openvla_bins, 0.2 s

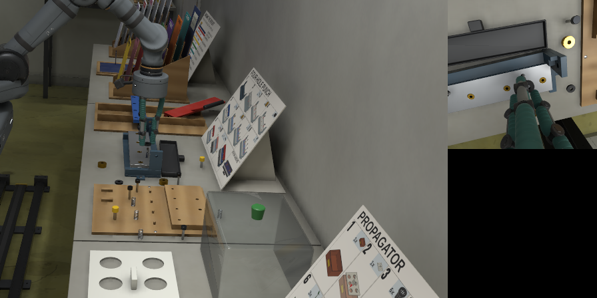R -230 -29 1877, -12 93 34, 64 34 -69, 26. Base. Camera 742, 12 -93 -35

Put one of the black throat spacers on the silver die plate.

128 128 130 128 128 128 41 128 128 128
